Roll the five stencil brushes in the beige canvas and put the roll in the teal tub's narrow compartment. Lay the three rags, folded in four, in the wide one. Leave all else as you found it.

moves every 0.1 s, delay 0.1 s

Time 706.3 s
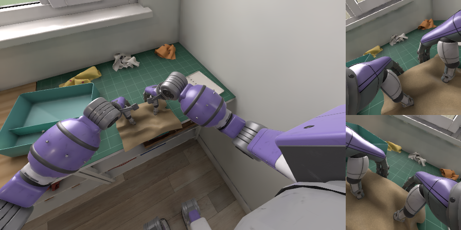C557 R474621341481598492448497585068t515505625i521588625m504588625r488589622e558592285 L452621330518598511540503408070t515497625i521412626m504412625r487411622e410581240 E477556

Rt500504500i500495500m500495500r500496500 Lt500498500m500505500r500505500
Rt500504500i500495500m500495500r500496500 Lt500497500i500504500m500505500r500505500
Rt500504500i500495500m500495500r500495500 Li500504500m500505500r500505500
Rt500504500i500495500m500495500r500495500 Lt500497500i500504500m500505500r500505500
Rt500504500i500495500m500495500r500495500 Li500504500m500505500r500505500
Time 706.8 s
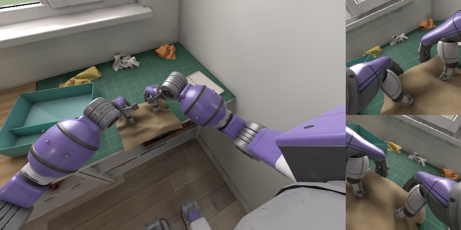C557 R474621341481598492448497585056t515510625i521580625m504580625r488583622e558592285 L452621330518598511540503408061t515494625i521417626m504419625r487418622e409581240 E477556

Rt500504500i500495500m500495500r500495500 Lt500497500i500505500m500505500r500505500
Rt500504500i500495500m500495500r500495500 Lt500497500i500505500m500505500r500505500
Rt500505500i500495500m500495500r500494500 Lt500497500i500505500m500505500r500505500
Ri500494500m500495500r500494500 Lt500496500i500506500m500506500r500506500
Ri500494500m500494500r500494499 Lt500496500i500506500m500506500r500506500
